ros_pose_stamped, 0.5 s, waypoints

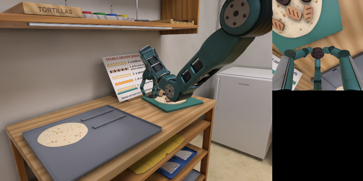R 527 -251 76, 0 1 -100, -23 97 1, 35, tips 0 -26 152, 22 13 151, -22 13 152. Base. Camera 13 546 384, 59 -76 -28, -79 -61 -3
pose: {position: {x: 0.5268, y: -0.2507, z: 0.0763}, orientation: {x: 0.114, y: -0.993, z: -0.005, w: 0.002}}
gripper: {position: 0.0346}
thumb: {thumb_x: 0.0000, thumb_y: -0.0259, thumb_z: 0.1518}
index: {index_x: 0.0217, index_y: 0.0125, index_z: 0.1514}
middle: {middle_x: -0.0224, middle_y: 0.0129, middle_z: 0.1515}
base: {forward: 0.0000, left: 0.0000, turn_left: 0.000}

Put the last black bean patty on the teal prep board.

pose: {position: {x: 0.5265, y: -0.3517, z: 0.0623}, orientation: {x: 0.008, y: -1.000, z: 0.001, w: 0.000}}
gripper: {position: 0.0200}
thumb: {thumb_x: 0.0000, thumb_y: -0.0195, thumb_z: 0.1495}
index: {index_x: 0.0132, index_y: 0.0074, index_z: 0.1484}
middle: {middle_x: -0.0138, middle_y: 0.0077, middle_z: 0.1483}
base: {forward: 0.0001, left: 0.0000, turn_left: 0.000}
